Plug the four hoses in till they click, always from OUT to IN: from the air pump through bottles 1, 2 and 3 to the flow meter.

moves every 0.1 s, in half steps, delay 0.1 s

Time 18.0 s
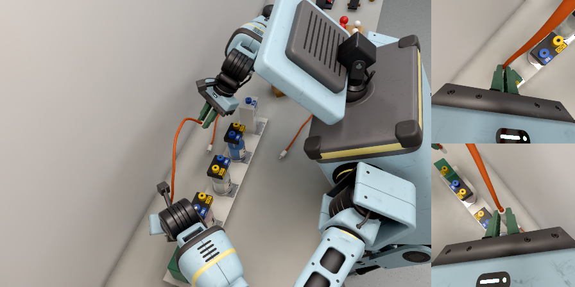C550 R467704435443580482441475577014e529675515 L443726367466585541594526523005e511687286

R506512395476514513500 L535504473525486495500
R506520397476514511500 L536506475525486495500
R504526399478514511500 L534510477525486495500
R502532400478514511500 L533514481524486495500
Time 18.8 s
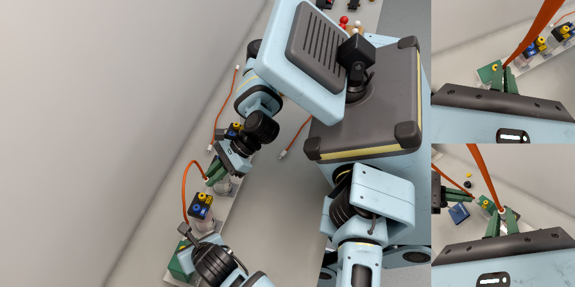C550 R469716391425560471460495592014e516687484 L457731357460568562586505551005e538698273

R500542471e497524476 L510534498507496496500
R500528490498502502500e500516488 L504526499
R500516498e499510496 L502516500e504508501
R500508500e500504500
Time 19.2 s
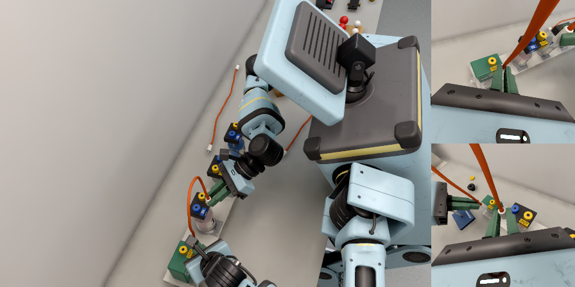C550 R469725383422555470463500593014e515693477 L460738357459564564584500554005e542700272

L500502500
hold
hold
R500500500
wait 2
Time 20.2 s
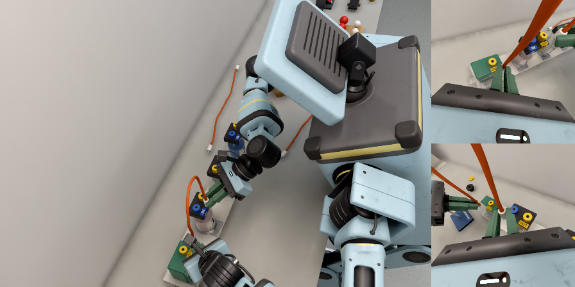C550 R467726384422555470464500593014e515694477 L459736357460566563584499554005e541700273

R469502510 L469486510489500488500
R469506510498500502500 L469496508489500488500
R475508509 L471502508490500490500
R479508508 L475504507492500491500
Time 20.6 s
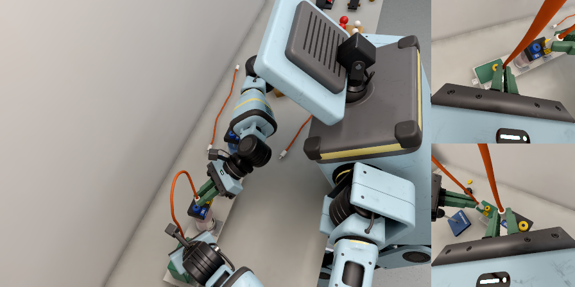C550 R461727386422554469463500593014e515695479 L452734359467575558584495554005e529696276

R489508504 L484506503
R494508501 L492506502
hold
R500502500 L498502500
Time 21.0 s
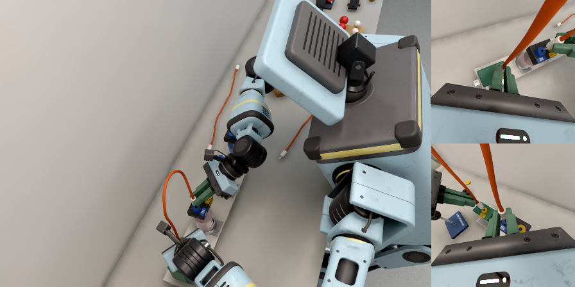C550 R458728387422554469463500593014e516696480 L449735360469577556584494554005e524694278

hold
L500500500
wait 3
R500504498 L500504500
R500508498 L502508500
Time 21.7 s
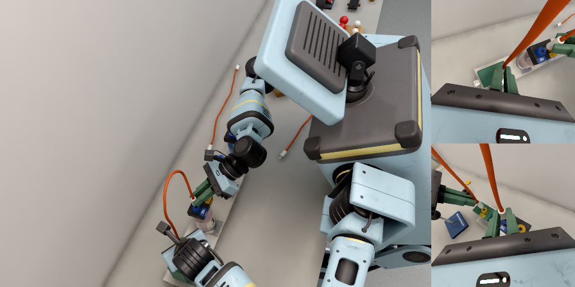C550 R458729387422554469463500593014e516697480 L449735360469577556584494554005e524694278

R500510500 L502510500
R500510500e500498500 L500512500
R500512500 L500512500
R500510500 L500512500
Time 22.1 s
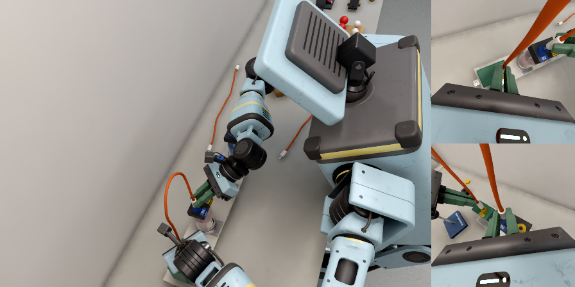C550 R458731387422554469463500593014e516697480 L449738360469577556584494554005e524694278

R502510500 L500510500
R502512500 L500512500500500498500
R500512500
hold
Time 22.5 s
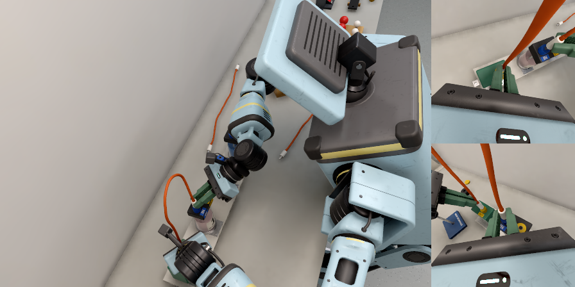C550 R458731387421553469463500593014e516698480 L449739360469576556584494554005e524694278

hold
hold
L500502500500500500528
hold
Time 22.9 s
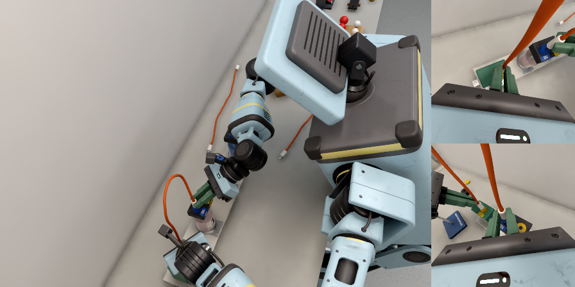C550 R458732387421553469463500593014e516698480 L449739360469577556584494554007e524694278

L496506503503502504500
L495512505508504509500
L495520505511506512500
L495522505513508516500
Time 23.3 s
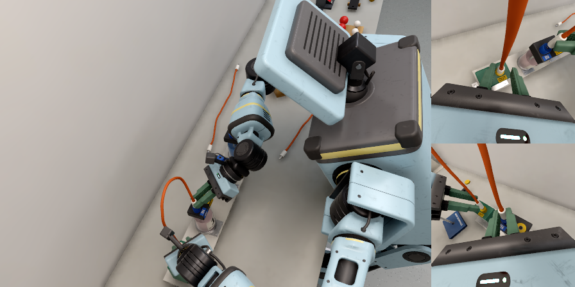C550 R458732387421553469463500593014e516698480 L449741361467573560585496552033e525695278

L495520505513508514500
L495514503508504511500
L496510503505502505500
L498506500
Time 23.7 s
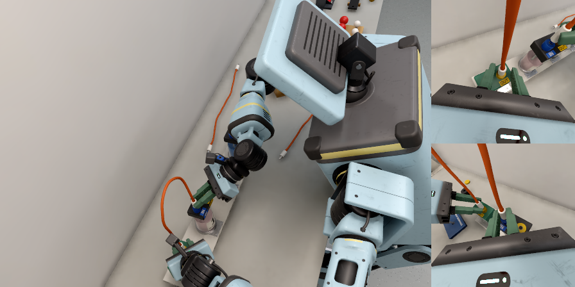C550 R458732387421553469463500593014e516698480 L448745362464565567588500548033e526696277

L498502500500500502500
hold
hold
hold
L500500498500500500467
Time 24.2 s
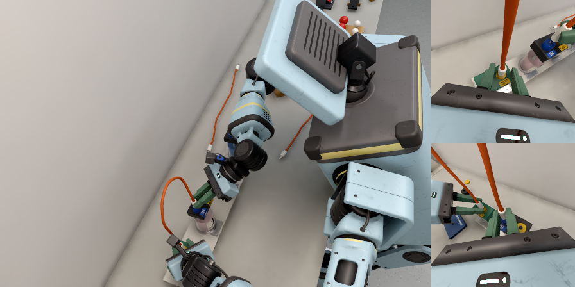C550 R458732387421553469463500593014e516698480 L448745362463564567588500548033e526696277

hold
hold
hold
hold
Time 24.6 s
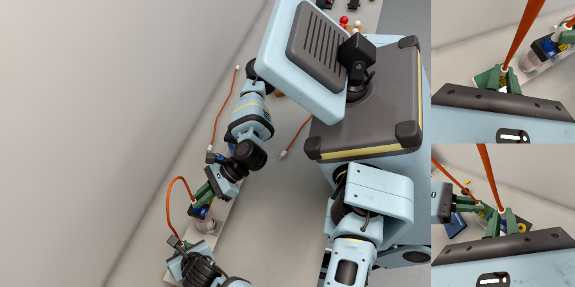C550 R458732387421553469463500593014e516698480 L448745362463564567588500548014e527696277

hold
R500512500501500496500 L500506500500500498500
R500516500503500495500 L500512500498500498500
R502522500503500493500 L500520500495500497500
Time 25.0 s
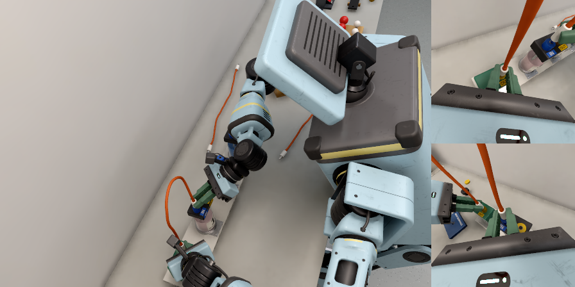C550 R458732387421553469463500593014e516698480 L448745362463564567588500548014e527696277

R502528500502500491500 L500526500
R502526500 L500526500495500495500
L500526500
hold
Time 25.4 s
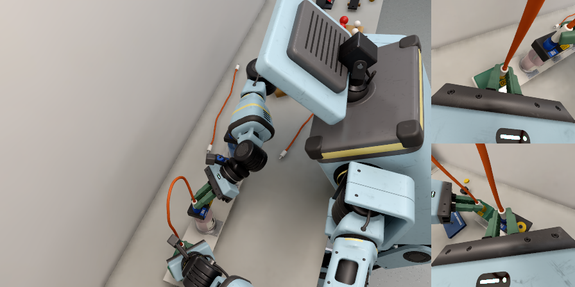C550 R458733387421553469464500593014e516699480 L448746362463565566587501548014e526696277

hold
L500522500497502496500
hold
hold
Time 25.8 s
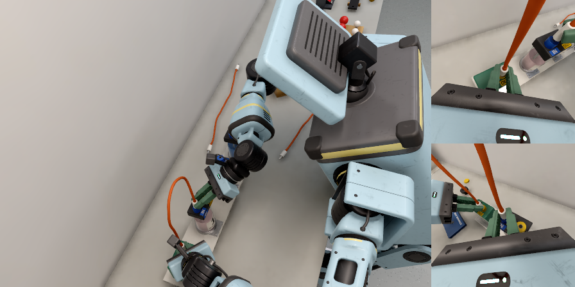C550 R458733387421553469464500593014e516699480 L448747362463565566588501548014e526696277

L502534498493500495500
R500528500 L502550498489500494500
R502542500504500491500 L502556498488500492500
R502556500505500487500 L502558498488500490500
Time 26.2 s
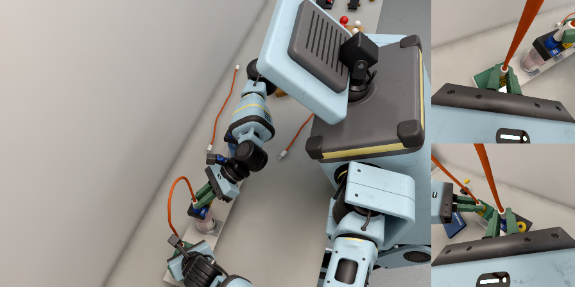C550 R459733387421553469464500593014e516699480 L448747362462566565587502548014e525696277

R500562500505500483500
R500558500 L502556498490500492500
R500548500 L502538498495500495500
R500544500 L502518498499502496500
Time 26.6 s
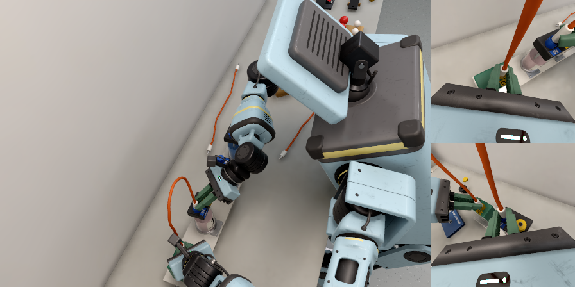C550 R459735387421554469464500593014e516701479 L448747362462566565587502549014e525696278

R498526500504500491500 L500510500502502498500
R498506500502500498500 L500504500
R498496500500500500500e500490502 L500502500500500498500
R498488500498500502500 L500498500500500500500
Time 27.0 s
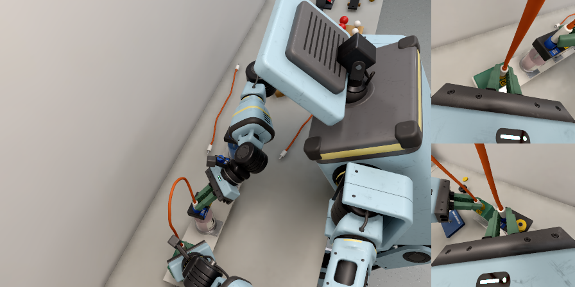C550 R459735387422554469464500593014e516700480 L448747362462565566587501549014e526696277

R498486498
hold
hold
hold
hold
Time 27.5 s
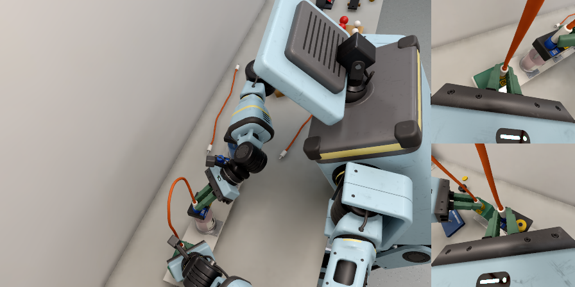C550 R459735387422555470464500593014e516699480 L448747362463565566587501548014e526696277

L502496500
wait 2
R498492500
R498498500499500504510
R500498500499500504506
hold
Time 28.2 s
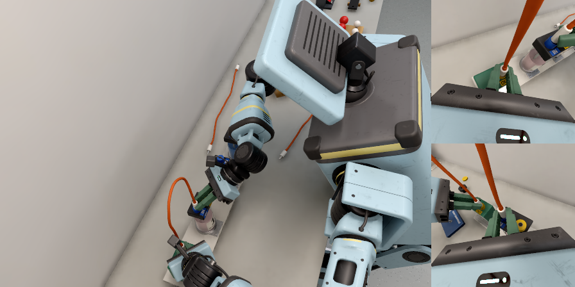C550 R459735387422554470464500593021e516699480 L448747362462565566587501549014e526696277

hold
R500496500
R496468499
R492442500
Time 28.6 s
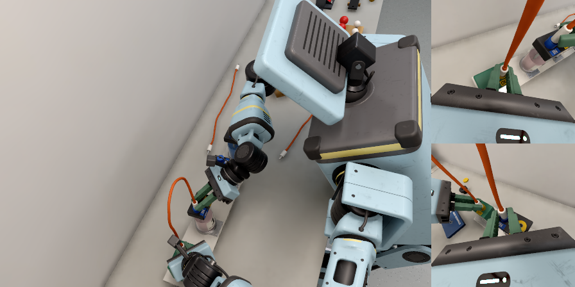C550 R458734387421553469464500593020e516699480 L448747362462565566587501549014e526696277

R494456499
hold
R502498500
R502498500500500500492
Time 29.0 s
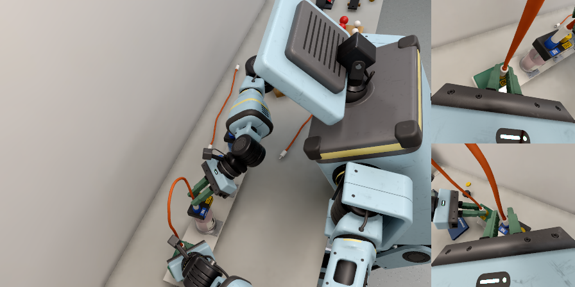C550 R457726387421553469464500593020e516695480 L448747362462565566587501549014e526696277

hold
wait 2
R500502500
R500510500
R500518502500500498500
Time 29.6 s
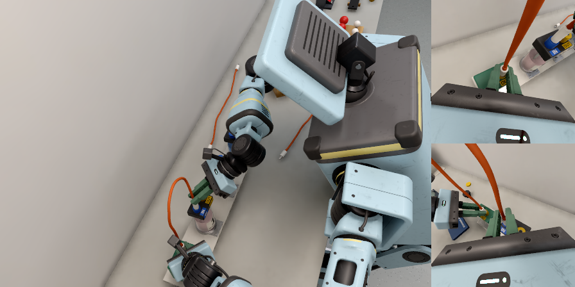C550 R457726387421553469464500593012e516695479 L448747362462565566587501549014e526696277

R502512502
hold
hold
R502504500502500500488
Re500494500
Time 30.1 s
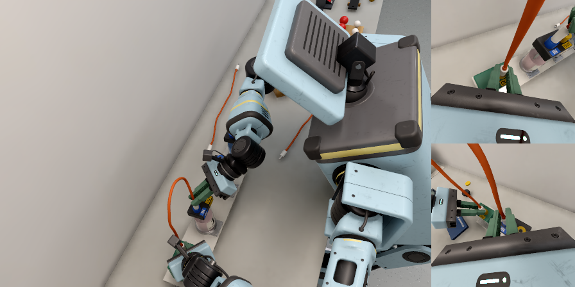C550 R457728387421554469464500593012e516697480 L448747362462565566587501549014e526696277

hold
hold
R500506502500500498500
R500516502501500496500
R498526500503500493500
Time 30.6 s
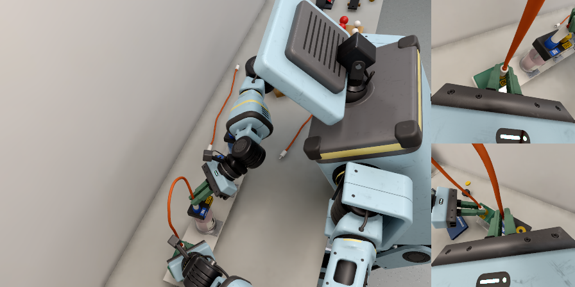C550 R457728387421553469463500593007e516696480 L448747362462565566587501549014e526696277

R498528500
hold
hold
R498540502504500491500
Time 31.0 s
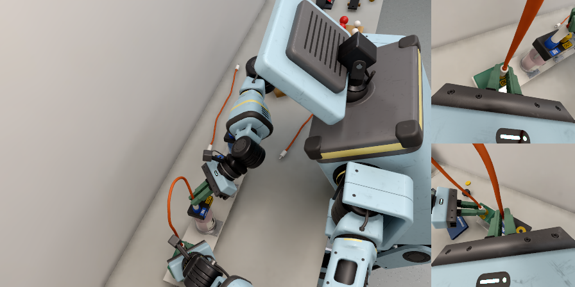C550 R457728387421554469463500593007e516696479 L448747362462565566587502549014e526696277

R498550502504500489500
R500558502505502487500
R499564504507502484500
R499566504
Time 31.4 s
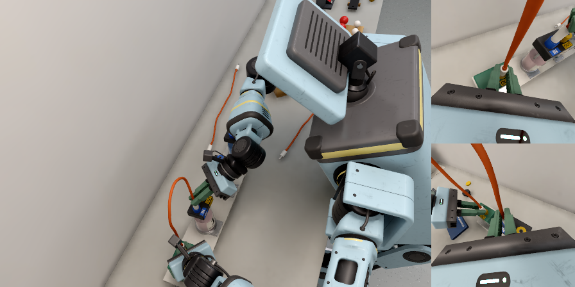C550 R457728386421553469463500593008e516696479 L448747362462565566587502549014e526696277

R499568504
R496502499500500500500 L496502499500500500500
hold
hold
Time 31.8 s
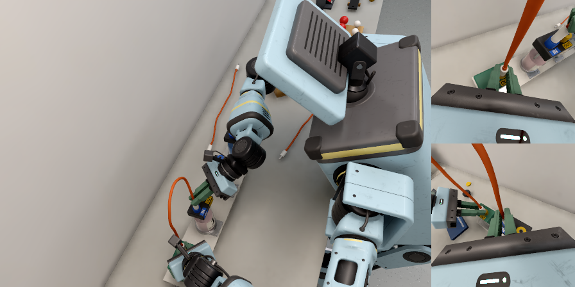C550 R457728386421553469463500593008e516697480 L448747362462565566587502549014e526696277

hold
hold
L500522498496500499500
L500538498491500496500
L499548496491500494500
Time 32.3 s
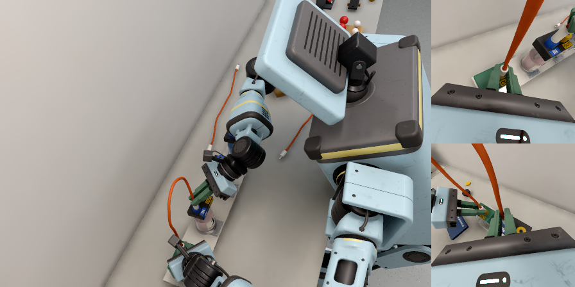C550 R457728386421553469463500593008e516697479 L448747362462565566587502549014e526696277

L501556496491500494500
L501558496488500492500
L501560496
hold
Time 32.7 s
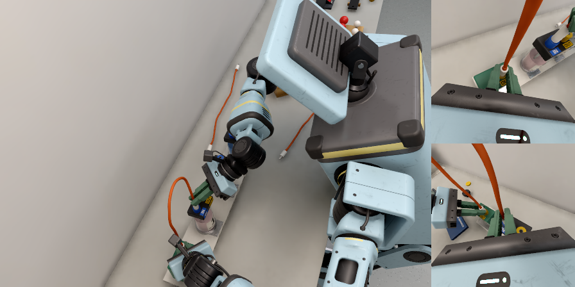C550 R457728386421553469463500593008e516697479 L448747362462566565587503549014e526696277

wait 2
L499542496495500495500
L500524498497500496500
L500510498500500498500
L500500500502500500500
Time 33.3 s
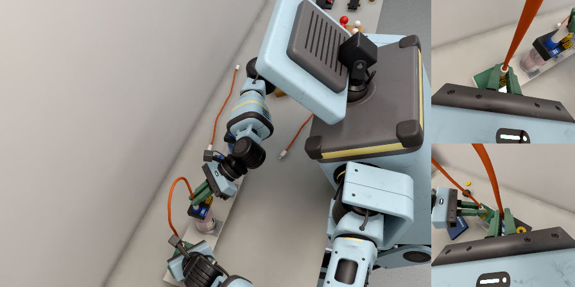C550 R457728386421553469463500593008e516697479 L448747362462565565587502549014e526696277

L498496500502500502500
L498494500
L498492500
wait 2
L498498498
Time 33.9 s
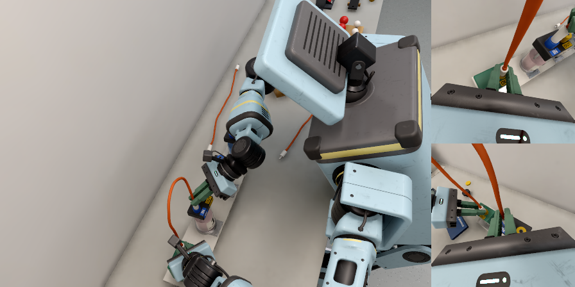C550 R457728386421553469463500593008e516697479 L448747362462565566587502549014e526696277

R496502499500500500517 L498502498500500502510
hold
L498504498
hold
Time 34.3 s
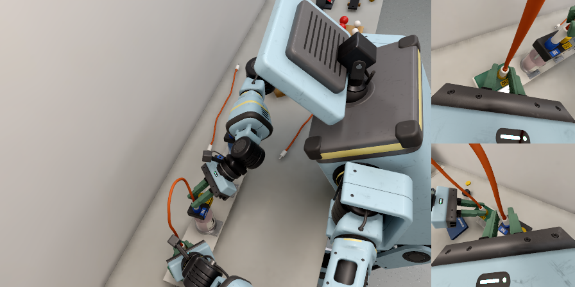C550 R457728386421553469463500593025e515697479 L447747362461564566587502549024e526696277

R505500503 L504502497
R521498512 L515494483
R538494525 L526482464
R555490542505496495500 L539472451496502499500
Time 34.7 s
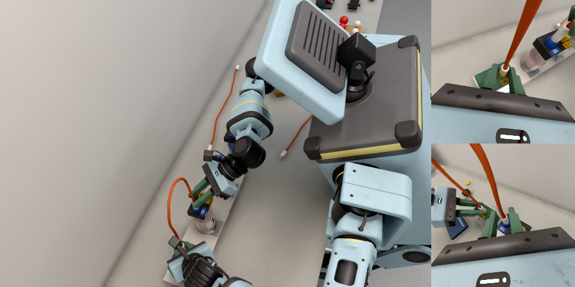C550 R458728387421553469463500593025e516697481 L448746360461564566587502549024e528696276

R563488559510494490505e509470557 L549462449489504498505
R564488575518492486500e514460571 L555446460483508497500e559510488
R562488586521490484508e521454573 L559430478477510496503
R559490592523488481500 L553424508475510497500
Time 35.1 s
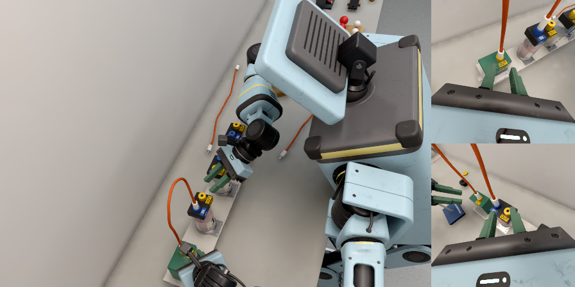C550 R471726399426560470459495591030e518692493 L459737350464569562589505546029e542697272

R554488595523488481500 L540426535475510497500
R546492589521490482500 L515450556479510496500
R538492578517492484500e534468560 L495474566481508496500
R526496560512494489500 L485494560487506496500
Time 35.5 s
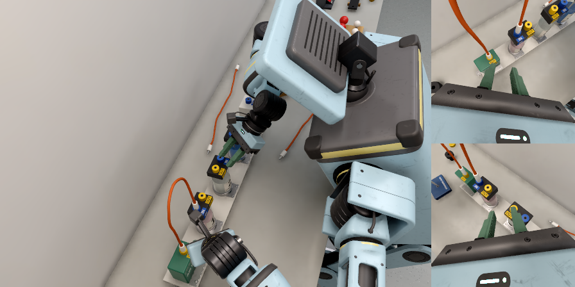C550 R483723419437573475451487586033e524684510 L467723356470580552592511538032e536695274

R519496543507496493500 L486500544494502499500
R511498522 L492504522
R504498507 L497500507
hold
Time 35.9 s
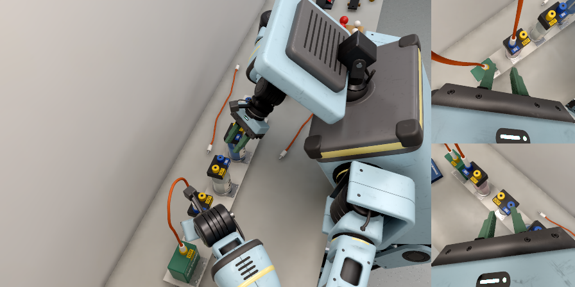C550 R487722429442578478448485584033e529681518 L464722366472584547593512535032e524691278

hold
hold
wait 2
L498502500
hold
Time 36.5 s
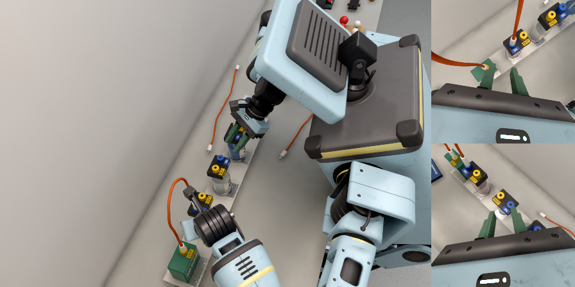C550 R487722429442578478448485584033e530681518 L464722366472584547593512535032e523691278

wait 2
B500499500
B500495500
B499489499
B498483498
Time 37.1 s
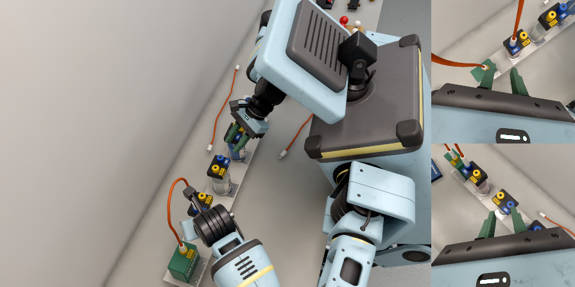C550 R487722430442579478448485584033e530681519 L464722366472584547593512535032e524691279

L503498504 B498477498
B497473498
B497470498
B497467498
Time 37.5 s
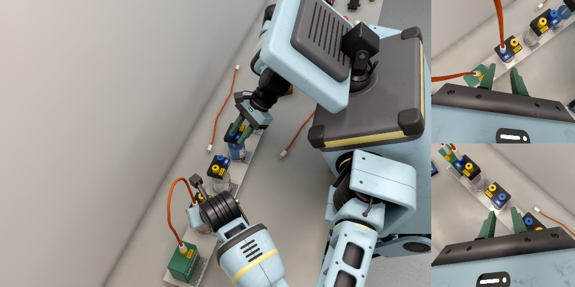C550 R492722439442578478448485584033e534681528 L468722376472584547593512534032e527691288

B497465497
B496465497
B496465497
B497466498
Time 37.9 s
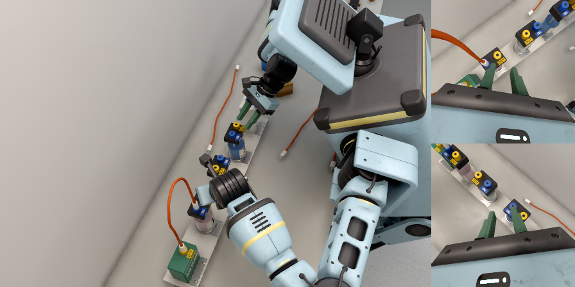C550 R498722454442578479449485585033e542681542 L474722391473584547593512534032e532691302

B497469498
B497473498
B498477498
B498481498
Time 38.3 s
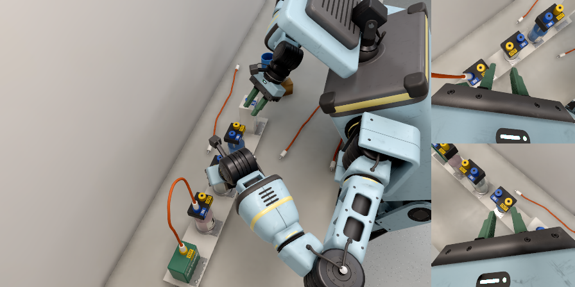C550 R504722468442578479450485585033e548681555 L480722404473584547594512533032e537691315

B499486499
B499492500
hold
hold
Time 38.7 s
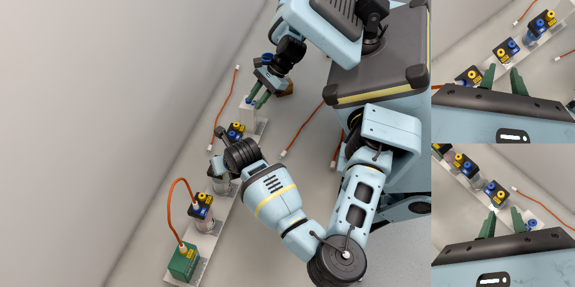C550 R507722474442578479450485585033e551681561 L482722411473584547594512533032e540691322

hold
hold
hold
hold
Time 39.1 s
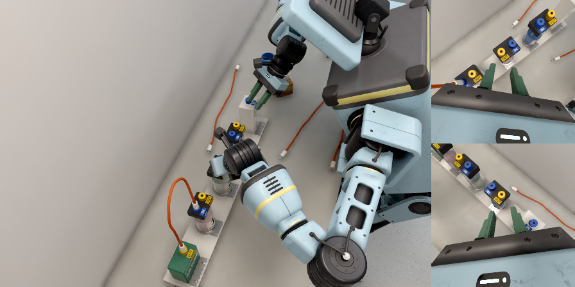C550 R507722473442578479450485585033e551681561 L482722410473584548594512533032e539691321

hold
R498500523502500500500 L495500515498500500500
R496500550504498497500 L490500533496502499500
R492500573508494490500 L487500547489506498500
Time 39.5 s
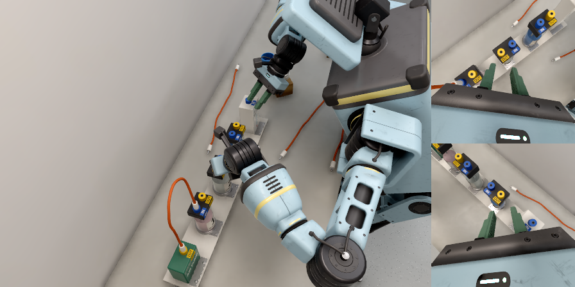C550 R507722475442579480450485585033e552681562 L482722411473584547594512533032e538691322

R491502586515492485500 L484500554481508498500
R492502591521490482500 L483502558473510497500
R492502593524486479500e535480530 L484504560471512498500
R491504596526486476500 L482506561469512498500
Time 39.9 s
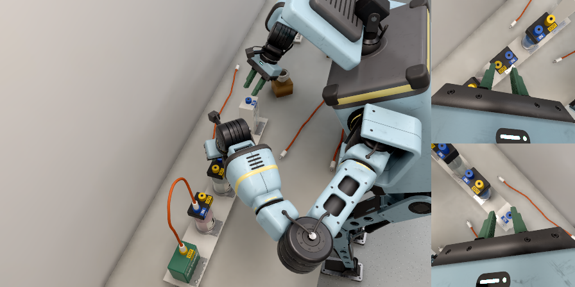C550 R505723493451586485444481580033e561680572 L479722422477590537596514525032e522687333

R491504598526486476500 L482508561469512498500
R491508596526486476500 L483510558469514496500
R491508596528486478500 L483510558469514496500e447472600
R491508596528486478500 L483514558469512498500e454472605
